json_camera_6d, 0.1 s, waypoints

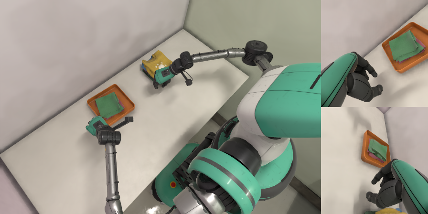R -2 -112 1028, -16 34 93, -94 25 -25, 10, tips 15 29 125, 15 64 126, 6 43 74, -10 40 66, -22 39 60. L -263 101 860, -14 40 90, 66 72 -22, 10, tips 15 -29 124, 15 -65 125, 7 -43 74, -10 -40 66, -22 -39 60. Base. Camera 992, 10 -46 -88
{"right": {"position": [-0.002, -0.112, 1.028], "rotation": [0.317, 0.906, -0.281, -0.936, 0.250, -0.249], "gripper": 0.010, "thumb": [0.015, 0.029, 0.125], "index": [0.015, 0.064, 0.126], "middle": [0.006, 0.043, 0.074], "ring": [-0.010, 0.040, 0.066], "little": [-0.022, 0.039, 0.060]}, "left": {"position": [-0.263, 0.101, 0.860], "rotation": [0.741, -0.562, 0.368, 0.656, 0.723, -0.217], "gripper": 0.010, "thumb": [0.015, -0.029, 0.124], "index": [0.015, -0.065, 0.125], "middle": [0.007, -0.043, 0.074], "ring": [-0.010, -0.040, 0.066], "little": [-0.022, -0.039, 0.060]}, "base": [0.000, 0.000, 0.000]}

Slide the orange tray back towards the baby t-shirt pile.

{"right": {"position": [-0.050, -0.098, 1.024], "rotation": [0.455, 0.866, -0.209, -0.871, 0.384, -0.306], "gripper": 0.010, "thumb": [0.015, 0.029, 0.125], "index": [0.015, 0.064, 0.126], "middle": [0.006, 0.043, 0.074], "ring": [-0.010, 0.040, 0.067], "little": [-0.021, 0.039, 0.060]}, "left": {"position": [-0.254, 0.140, 0.842], "rotation": [0.744, -0.560, 0.365, 0.654, 0.722, -0.226], "gripper": 0.010, "thumb": [0.015, -0.028, 0.124], "index": [0.015, -0.065, 0.126], "middle": [0.007, -0.043, 0.074], "ring": [-0.010, -0.040, 0.066], "little": [-0.021, -0.039, 0.060]}, "base": [0.000, 0.000, 0.000]}
